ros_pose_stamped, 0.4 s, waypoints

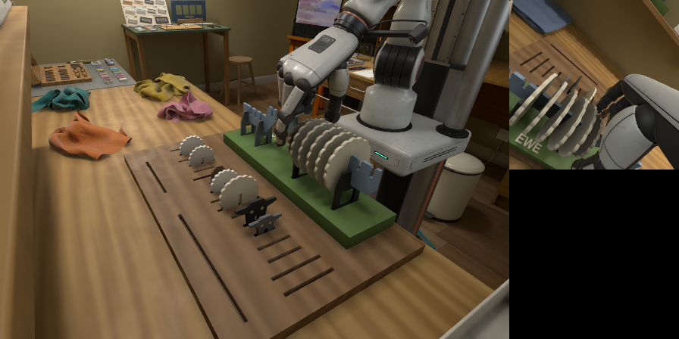R 519 145 145, 0 -10 -99, 100 1 0, 68, tips 22 6 177, 21 126 178, 9 63 97, -14 58 85, -31 56 78. Camera 912 583 405, -45 -72 -52, -86 52 3
pose: {position: {x: 0.5190, y: 0.1453, z: 0.1455}, orientation: {x: 0.702, y: 0.710, z: -0.035, w: 0.037}}
gripper: {position: 0.0676}
thumb: {thumb_x: 0.0218, thumb_y: 0.0056, thumb_z: 0.1765}
index: {index_x: 0.0211, index_y: 0.1262, index_z: 0.1782}
middle: {middle_x: 0.0089, middle_y: 0.0629, middle_z: 0.0968}
ring: {ring_x: -0.0144, ring_y: 0.0584, ring_z: 0.0853}
little: {little_x: -0.0308, little_y: 0.0557, little_z: 0.0775}

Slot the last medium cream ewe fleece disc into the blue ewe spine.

pose: {position: {x: 0.5194, y: 0.1460, z: 0.1479}, orientation: {x: 0.702, y: 0.710, z: -0.035, w: 0.037}}
gripper: {position: 0.0675}
thumb: {thumb_x: 0.0208, thumb_y: 0.0060, thumb_z: 0.1766}
index: {index_x: 0.0212, index_y: 0.1270, index_z: 0.1781}
middle: {middle_x: 0.0089, middle_y: 0.0615, middle_z: 0.1056}
ring: {ring_x: -0.0144, ring_y: 0.0576, ring_z: 0.0927}
little: {little_x: -0.0299, little_y: 0.0557, little_z: 0.0819}
